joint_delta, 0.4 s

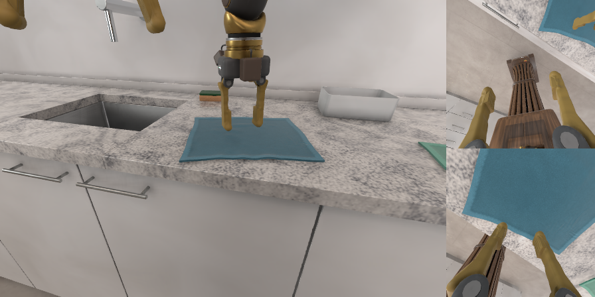R joints 133 3 -5 97 0 -36 11, 492 -290 1061, -1 -3 -100, -28 -96 3, 50. L joints 122 2 75 83 123 82 -105, 426 -59 1225, 0 0 -100, 0 -100 0, 100. Torso joints 535. Camera 169 -47 1206, 76 -46 -47, -52 -86 1

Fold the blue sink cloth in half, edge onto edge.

R489485586456410460708486 L500501500501500500500500
